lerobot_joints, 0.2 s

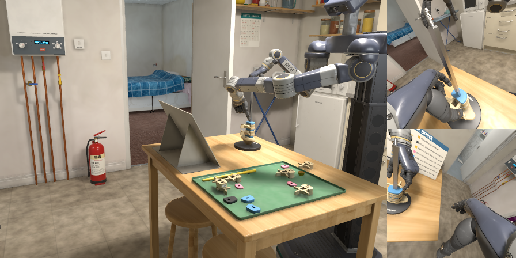R joints 101 60 -56 117 73 -95 0, 351 -422 1038, 0 0 -100, 100 0 0, 96, tips 15 -12 123, 21 106 124, 4 106 125, -13 107 122, -28 104 102. L joints -14 76 -80 36 116 -74 -47, 441 -193 916, -37 3 -93, 11 99 -2, 41, tips 16 -8 125, 15 -84 126, 6 -44 67, -10 -42 59, -22 -40 54. Torso joints 582. Base. Camera 822 1497 1275, -5 -97 -25, -100 5 1
{"right_j1.pos": 100.9, "right_j2.pos": 60.1, "right_j3.pos": -55.7, "right_j4.pos": 117.4, "right_j5.pos": 72.7, "right_j6.pos": -94.6, "right_j7.pos": 0.4, "right_grip.pos": 100, "right_thumb_x.pos": 15.0, "right_thumb_y.pos": -12.0, "right_thumb_z.pos": 123.1, "right_index_x.pos": 21.1, "right_index_y.pos": 105.6, "right_index_z.pos": 124.2, "right_middle_x.pos": 4.0, "right_middle_y.pos": 106.3, "right_middle_z.pos": 125.3, "right_ring_x.pos": -12.5, "right_ring_y.pos": 106.7, "right_ring_z.pos": 121.6, "right_little_x.pos": -28.1, "right_little_y.pos": 104.4, "right_little_z.pos": 102.2, "left_j1.pos": -14.3, "left_j2.pos": 75.7, "left_j3.pos": -79.7, "left_j4.pos": 36.4, "left_j5.pos": 116.0, "left_j6.pos": -73.6, "left_j7.pos": -47.4, "left_grip.pos": 43, "left_thumb_x.pos": 16.0, "left_thumb_y.pos": -8.2, "left_thumb_z.pos": 124.7, "left_index_x.pos": 15.0, "left_index_y.pos": -84.5, "left_index_z.pos": 125.6, "left_middle_x.pos": 6.3, "left_middle_y.pos": -43.7, "left_middle_z.pos": 67.4, "left_ring_x.pos": -9.9, "left_ring_y.pos": -41.8, "left_ring_z.pos": 58.8, "left_little_x.pos": -21.5, "left_little_y.pos": -39.6, "left_little_z.pos": 54.3, "t1.pos": 582.3, "forward.pos": 0.0, "left.pos": 0.0, "turn_left.pos": 0.0}

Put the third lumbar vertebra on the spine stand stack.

{"right_j1.pos": 100.9, "right_j2.pos": 60.2, "right_j3.pos": -55.7, "right_j4.pos": 117.5, "right_j5.pos": 72.8, "right_j6.pos": -94.6, "right_j7.pos": 0.6, "right_grip.pos": 100, "right_thumb_x.pos": 14.9, "right_thumb_y.pos": -12.0, "right_thumb_z.pos": 123.1, "right_index_x.pos": 21.1, "right_index_y.pos": 105.6, "right_index_z.pos": 124.3, "right_middle_x.pos": 3.9, "right_middle_y.pos": 106.3, "right_middle_z.pos": 125.3, "right_ring_x.pos": -12.6, "right_ring_y.pos": 106.7, "right_ring_z.pos": 121.6, "right_little_x.pos": -28.2, "right_little_y.pos": 104.3, "right_little_z.pos": 102.2, "left_j1.pos": -8.4, "left_j2.pos": 76.0, "left_j3.pos": -81.4, "left_j4.pos": 39.7, "left_j5.pos": 117.5, "left_j6.pos": -75.5, "left_j7.pos": -48.4, "left_grip.pos": 44, "left_thumb_x.pos": 15.7, "left_thumb_y.pos": -7.2, "left_thumb_z.pos": 124.7, "left_index_x.pos": 15.1, "left_index_y.pos": -85.3, "left_index_z.pos": 125.5, "left_middle_x.pos": 6.3, "left_middle_y.pos": -43.8, "left_middle_z.pos": 73.3, "left_ring_x.pos": -10.0, "left_ring_y.pos": -40.8, "left_ring_z.pos": 62.3, "left_little_x.pos": -21.3, "left_little_y.pos": -39.6, "left_little_z.pos": 56.0, "t1.pos": 582.1, "forward.pos": 0.0, "left.pos": 0.0, "turn_left.pos": 0.0}
